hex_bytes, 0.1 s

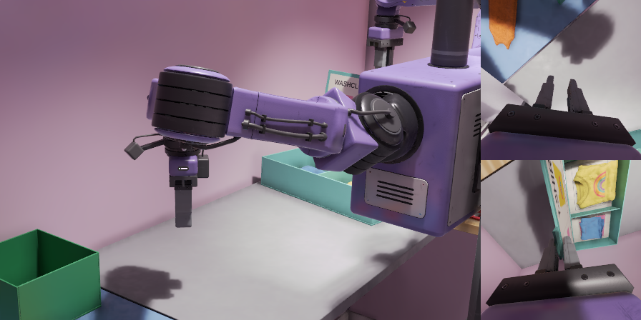R 395 303 1867, 0 100 1, -75 0 -66, 16. L -95 462 1172, 0 100 0, -9 0 100, 29. Base. Camera 625, 1 29 96, 100 -2 0

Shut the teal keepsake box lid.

80181D7F680F817800D45800800800800800800B12800800800
